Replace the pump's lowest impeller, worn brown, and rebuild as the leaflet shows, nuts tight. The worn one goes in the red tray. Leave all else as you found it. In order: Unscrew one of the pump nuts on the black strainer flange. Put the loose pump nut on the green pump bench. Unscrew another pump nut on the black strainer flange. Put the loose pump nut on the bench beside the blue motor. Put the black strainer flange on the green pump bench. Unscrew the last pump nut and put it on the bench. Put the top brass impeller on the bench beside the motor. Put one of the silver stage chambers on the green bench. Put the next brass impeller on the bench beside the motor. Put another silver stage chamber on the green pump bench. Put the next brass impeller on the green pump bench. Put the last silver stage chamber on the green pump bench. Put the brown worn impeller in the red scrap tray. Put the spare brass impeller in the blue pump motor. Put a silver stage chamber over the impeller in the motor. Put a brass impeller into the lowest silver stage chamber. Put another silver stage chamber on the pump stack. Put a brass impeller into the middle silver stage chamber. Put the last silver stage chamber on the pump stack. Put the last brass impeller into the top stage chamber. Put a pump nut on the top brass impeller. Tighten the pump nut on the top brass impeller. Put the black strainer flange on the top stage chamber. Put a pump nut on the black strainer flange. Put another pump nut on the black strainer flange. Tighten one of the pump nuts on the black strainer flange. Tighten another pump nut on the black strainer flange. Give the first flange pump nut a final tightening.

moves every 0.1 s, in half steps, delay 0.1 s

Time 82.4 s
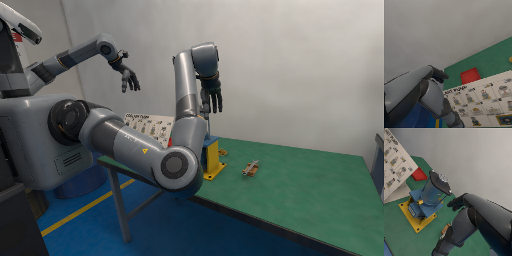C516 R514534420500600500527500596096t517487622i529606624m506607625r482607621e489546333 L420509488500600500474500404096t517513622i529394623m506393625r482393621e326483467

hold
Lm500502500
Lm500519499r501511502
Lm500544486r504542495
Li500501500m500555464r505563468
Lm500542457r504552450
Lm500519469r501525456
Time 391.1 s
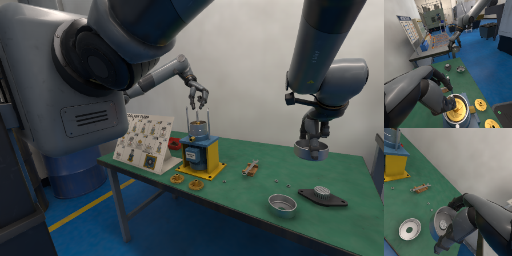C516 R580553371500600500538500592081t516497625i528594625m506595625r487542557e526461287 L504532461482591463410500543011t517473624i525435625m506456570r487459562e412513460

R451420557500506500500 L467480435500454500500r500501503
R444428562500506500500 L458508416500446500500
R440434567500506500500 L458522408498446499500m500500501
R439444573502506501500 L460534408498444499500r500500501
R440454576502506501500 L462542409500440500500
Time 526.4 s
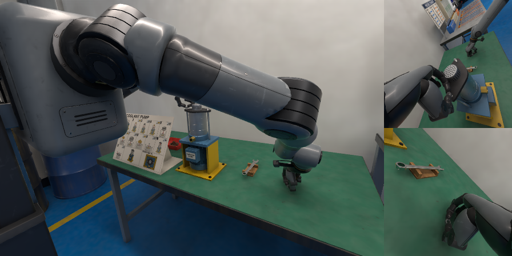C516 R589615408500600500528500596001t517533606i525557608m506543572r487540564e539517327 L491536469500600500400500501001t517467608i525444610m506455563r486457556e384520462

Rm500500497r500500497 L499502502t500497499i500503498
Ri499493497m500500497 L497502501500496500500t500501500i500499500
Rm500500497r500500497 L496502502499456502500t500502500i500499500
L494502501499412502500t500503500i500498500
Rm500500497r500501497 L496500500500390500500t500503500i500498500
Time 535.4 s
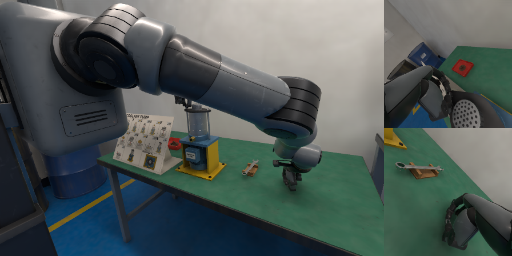C516 R590615408500600500528500596001t517533607i525557608m506545564r486542556e539517327 L490536468500600500555500417000t518466607i525442609m506456572r487460564e417465461

L501500503500600500500m500500497r500500497
L501500503500614500500m500500497r500500497
L502500504500616500500m500500497r500500497e399492520
L502500504500616500500
L503500502500614500500i499508496m500500497r500499497e407502506
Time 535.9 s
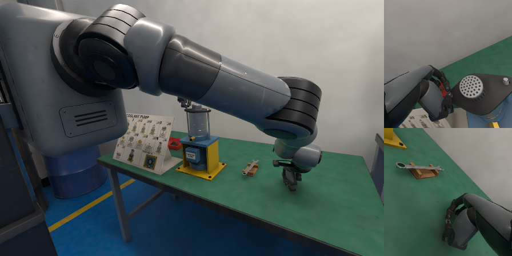C516 R589615408500600500528500596001t517533607i525557608m506545564r486542556e539517327 L490536469500600500465500406000t517466607i525443609m506456568r487460560e397462466

L503500502500612500500
L503500502500606500500m500500497e447492495
L503500502501590498500m500499498r500499499e472478492
L503500502501574498500
L503500502500566500500i499507496r500499499
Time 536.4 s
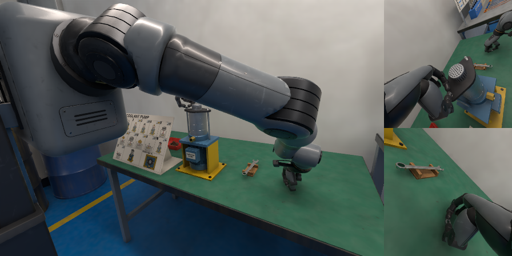C516 R589615408500600500528500596001t517533607i525557608m506545564r486542556e539517327 L491536469500600500404500474000t517466607i525443609m506455564r487458557e381460466

L503500502500546500500t501497498i500503498
L502500501499520497500t500501500i500499500m500501501r500501501
L501500503498486499500r500501501
L499500502499456502500t500502500i500497500e491516504
L498500499500440500500t500503500i501495500m500500502r500501502
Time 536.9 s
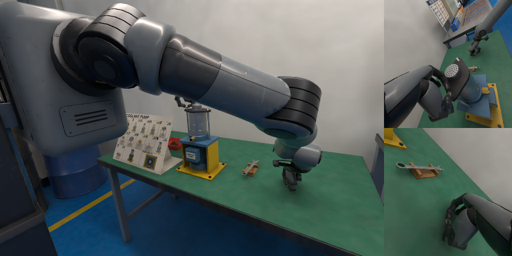C516 R589615408500600500528500596001t517533607i525557608m506545564r486542556e539517327 L491536469500600499400500491001t517467607i525442609m506456564r487459557e381459465

L497502501500432500500t500502500i500496500m500501505r500501505
L500502500500414500500i500498500m500501507r500501505
L501500498500398500500m500500506r500501506
L499500497500388500500m500500505r500500505
L498500496500384500500e589500496
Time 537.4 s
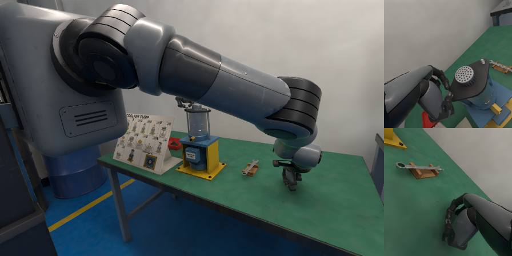C516 R589615408500600500528500596001t517533607i525557608m506545564r486542556e539517327 L490536469500600499437499423005t517469607i525438609m506457572r487460564e385463467

L500500496500384500500t500499500m500500502
L500500496499384502500t500497500i499503499r500500501e606502480
L499502494501384503500t500495500i499506499
L500500493501392503500m500500501e592504469
L501502494498434503500t500502500i499505500e558492474
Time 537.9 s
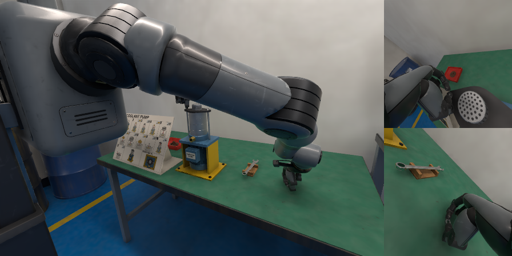C516 R589615408500600500528500596001t517533607i525557608m506545564r486542556e539517327 L489536468502600500539500408000t517466608i525442609m506457574r487460567e410465464

Lt501501499i500501499
L499500497499500502500t501498498i500504497m500500498r500500498e506490494
L499502497499512502500t501493497i499506495m500500497r500500497e497490498
L501500498499550502500i500507496m500500497r500500497
L502500501500590500500t501493497m500500497r500500497
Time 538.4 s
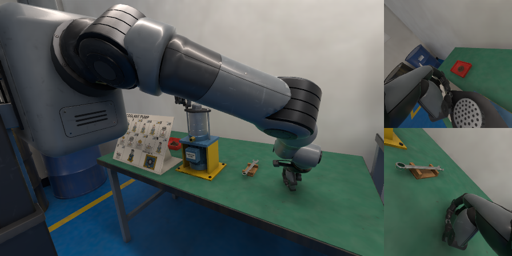C516 R589615408500600500528500596001t517533607i525557608m506545564r486542556e539517327 L489536468500600500549500413000t517466607i525442609m506457573r487460565e416463461

L501500503500610500500t501494498i499508496m500500497r500500497
L502500504500614500500m500500497r500500497
L502502504500616500500m500500497r500500497
L503502502500614500500m500500497r500500497e405504510
L503502502500612500500
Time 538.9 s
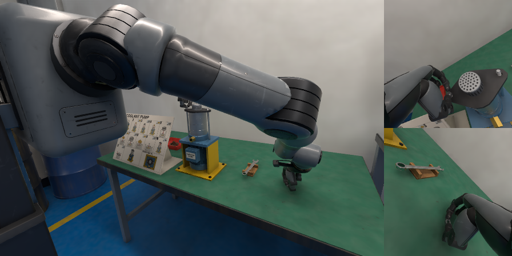C516 R589615408500600500528500596001t517533607i525557608m506545564r486542556e539517327 L490536469500600500450500413000t517466607i525443609m506456568r487460560e393462467

L503502502500608500500t502493497m500500497r500499498
L503502502501594498500e464492494
L503502502501578498500
L503502502500568500500m500499498r500499499
L503500502498552499500t501496498i500504498m500499499
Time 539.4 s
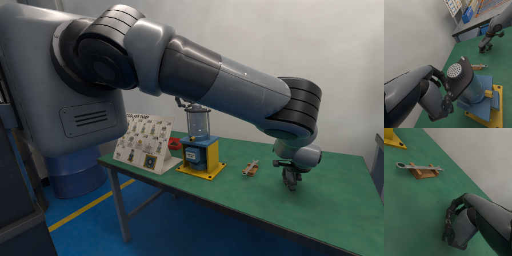C516 R589615408500600500528500596001t517533607i525557608m506545564r486542556e539517327 L491536469500600500401500483000t517466607i525443609m506456565r487459558e380461466

L503500502498526499500t499500500i500501500m500500501r500501500
L502502501500494500500t500501500i500499500r500501501
L500502500500460500500t500502500i500498500e491514504
L499500502500440500500t500503500i500497500e490530508
L499500502500430500500i500497500
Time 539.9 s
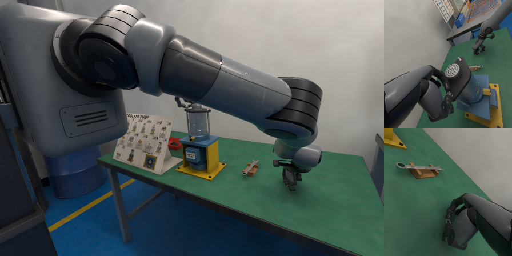C516 R589615408500600500528500596001t517533607i525557608m506545564r486542556e539517327 L491536469500600500402500481002t517468607i525442609m506456565r487459558e380461466

L497500501498414499500t500501500i500497500m500500504r500500504
L497502498498398499500m500500506r500501506e545506504
L500500496500390500500i500499500m500500506
L502500497502386501500m500500505r500500505
L499500497500384500500m500500504e603496488
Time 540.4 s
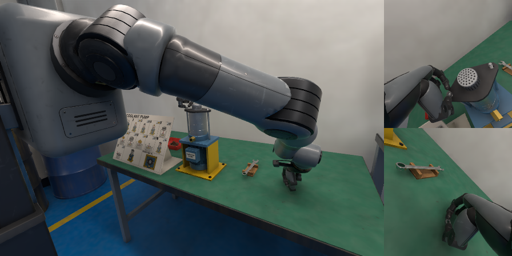C516 R589615408500600500528500596001t517533607i525557608m506545564r486542556e539517327 L490536469501600499453500412005t517469607i525439609m506456571r487460564e388465468

L499500494499384502500t501497500i500502500
L499500494499384502500t501495500i500505500r500500501
L500502493498390503500e597502468
L501502494500428504500t500497500i500505500e565484470
L502500497501472503500t500501499i500501499
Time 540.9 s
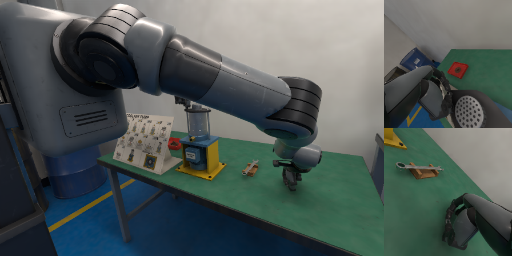C516 R589615408500600500528500596001t517533607i525557608m506545564r486542556e539517327 L490536468501600500552499414000t517465608i525442610m506456575r487460566e413466463

Lt501499498i500504497m500500498r500500499
Lt501496497i500507495m500500497r500500497
L501500498499506502500t501494498
L500500500499544502500m500500497r500500497
L501500503500588500500i499508496m500500497r500500497e436480520
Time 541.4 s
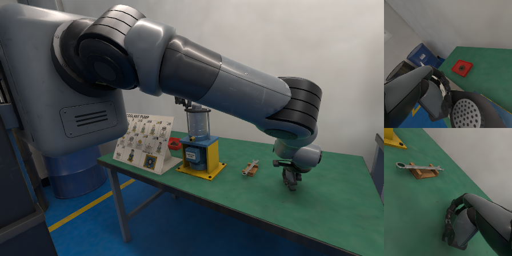C516 R589615408500600500528500596001t517533607i525557608m506545564r486542556e539517327 L490536468500600500552500414000t518465607i525442609m506456572r487460564e417465461

L501500503500610500500m500500497r500500497
L501500503500614500500t501493497m500500497r500500497
L502502504500616500500m500500497r500500497e398498517
L502502504500616500500
L503502502500614500500m500500497r500499498
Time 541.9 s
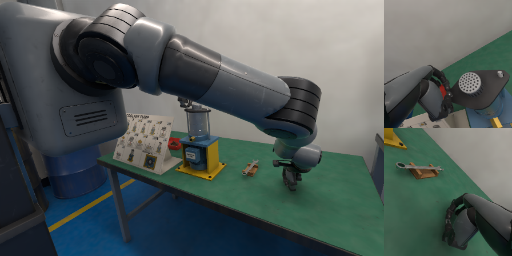C516 R589615408500600500528500596001t517533607i525557608m506545564r486542556e539517327 L490536469500600500453499412000t517466607i525443609m506456567r487460559e394462466

L503502502500610500500e434496497
L503500502501596498500e463480491
L503500502501578498500m500499498r500499499
L503500502500568500500
L503500502498554499500t501495498i499505497m500500499
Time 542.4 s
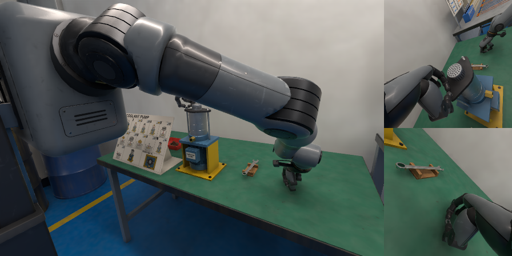C516 R589615408500600500528500596001t517533607i525557608m506545564r486542556e539517327 L490536469500600500402500481000t517466607i525443609m506456564r487458557e380460466

L503500502498530499500t500499500i500501500m500501501r500501500
L503500502500500500500t500501500i500499500r500501501
L502502501500468500500t500502500i500498500e494506501
L500502500500444500500t500503500i500497500e490522505
L497500501500436500500i500497500
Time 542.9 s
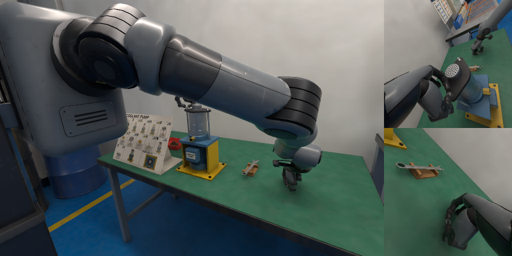C516 R589615408500600500528500596001t517533607i525557608m506545564r486542556e539517327 L491537469500600500401500484002t517467607i525442609m506456564r487459558e381459466

L497500501500422500500t500501500i500497500m500500504r500501504
L498502499498402499500m500500506r500501506
L499500497498390499500i500499500m500500506e563504504
L499500497500386500500m500500506r500500505
L500500496502384501500m500500505e600496491
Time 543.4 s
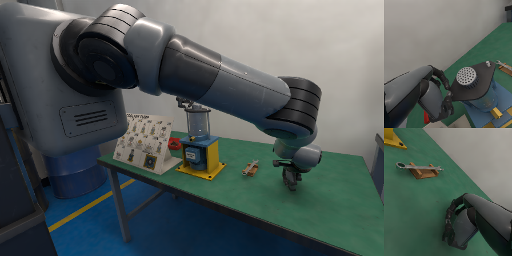C516 R589615408500600500528500596001t517533607i525557608m506545564r486542556e539517327 L490536469501600499447499415005t517469607i525438609m506457570r487460564e387464467

L499502494499384502500t501499500i500501499
L500500496499384502500t501495500i500506499r500500501e603506477
L500502496498384503500
L501500494500416504500t500496500e572496471
L500502496500464504500t500501500i500500499
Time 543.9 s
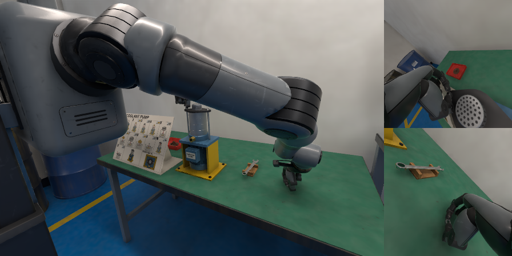C516 R589615408500600500528500596001t517533607i525557608m506545564r486542556e539517327 L490536468501600500549499413000t517466608i525442609m506457575r487460566e413465463

L500500496499494502500t501499498i500503498m500500499r500500499e511484490
L499500497t501496497i500506496m500500497r500500497
L500500500500532500500t501494497i499508496
L502500501500578500500m500500497r500500497
L501500503500606500500m500500497r500500497
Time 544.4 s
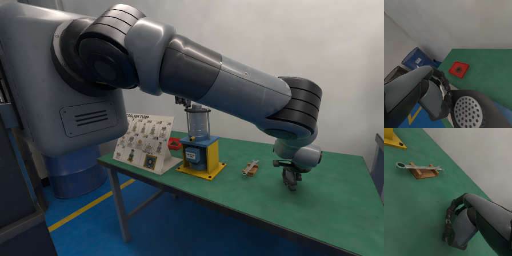C516 R589615408500600500528500596001t517533607i525557608m506545564r486542556e539517327 L490536468501600500540500408000t517465607i525442609m506457572r487460564e415462461

L502500504502614501500t501494497m500500497r500500497
L502500504502614501500m500500497r500500497
L502500504500614500500m500500497r500500497
L503500502500614500500e408500505
L503500502500612500500t502493497m500500497r500499498
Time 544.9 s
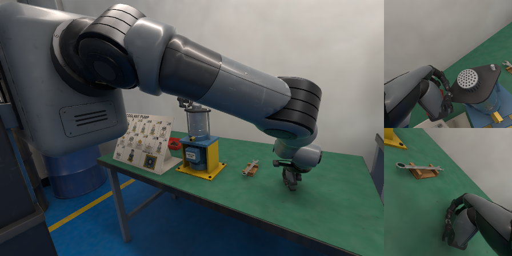C516 R589615408500600500528500596001t517533607i525557608m506545564r486542556e539517327 L490536469500600500440499420000t517466607i525442609m506456567r487460559e390463467

L503500502501600498500
L503500502499582497500
L503500502500570500500m500499498r500499499e499482494
L503500502500560500500t501495498i499505497m500499499
L504500500500536500500t500499499i500502499m500500501
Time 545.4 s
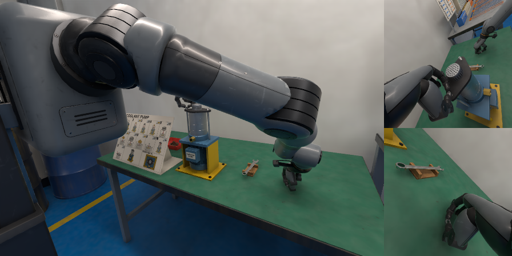C516 R589615408500600500528500596001t517533607i525557608m506545564r486542556e539517327 L491537469500600500401500490000t517466607i525443609m506456564r487458557e380460466

L503500502498508499500t500501500i500499500m500501501r500501501
L502500501498472499500t500501500i500498500e494508501
L499500502500446500500t500502500i500497500e487524506
L498500499500436500500i500497500
L497502501500422500500m500500502r500500502
